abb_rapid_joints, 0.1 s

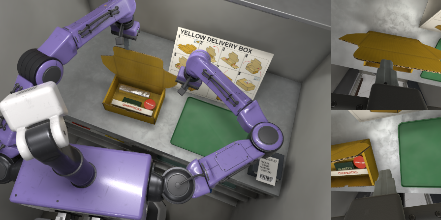R joints 100 62 79 107 -52 -94 82, 494 -239 199, 3 17 -98, -17 -97 -18, 0. L joints 131 -15 25 50 19 -96 48, 589 0 320, 0 0 -100, -18 -98 0, 0. Torso joints 790. Base. Camera -74 -209 1186, 42 3 -91, 13 -99 3
T_ROB_R: MoveAbsJ [100.4,62.0,79.2,107.2,-51.7,-94.2,82.4], vmax, fine, tool0;
T_ROB_R: g_MoveTo 0.0;
T_ROB_L: MoveAbsJ [131.0,-15.2,24.9,50.0,19.4,-95.9,48.1], vmax, fine, tool0;
T_ROB_L: g_MoveTo 0.0;
Set_torso [789.7];
Set_base [0.0,0.0,0.0];

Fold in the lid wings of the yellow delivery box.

T_ROB_R: MoveAbsJ [98.3,55.5,80.7,96.0,-50.7,-94.7,77.8], vmax, fine, tool0;
T_ROB_L: MoveAbsJ [130.2,-15.4,24.5,50.4,18.6,-94.1,47.3], vmax, fine, tool0;
T_ROB_L: g_MoveTo 0.5;
Set_torso [788.3];
